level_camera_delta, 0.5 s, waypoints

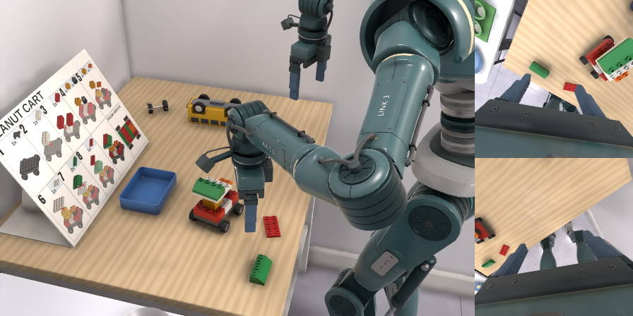R 177 626 1161, 0 100 0, 61 0 79, 110. L 24 702 785, 0 100 0, -9 0 100, 88. Base. Camera 840, 0 59 81, 100 -1 0

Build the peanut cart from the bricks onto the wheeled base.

R500500500 L528581459500547500500 B500500500
